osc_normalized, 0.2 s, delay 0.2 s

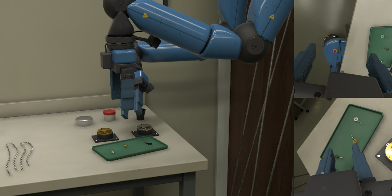R 455 -105 91, 21 72 -66, 77 -54 -34, 33. L 537 126 193, 0 0 -100, 0 -100 0, 94. Camera 801 1222 485, -28 -93 -25, -96 29 -1

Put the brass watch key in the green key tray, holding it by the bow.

[0.004, -0.002, 0.001, 0.000, 0.000, 0.000, 0.29, 0.000, 0.000, 0.000, 0.000, 0.000, 0.000, -1.00]
